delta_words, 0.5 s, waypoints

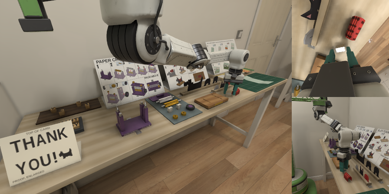R 521 381 756, 0 100 0, 92 0 -40, 39. Base. Camera 414, -2 46 89, 100 4 0

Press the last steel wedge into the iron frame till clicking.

R down 5 tipaway 0 close 20 B500500500
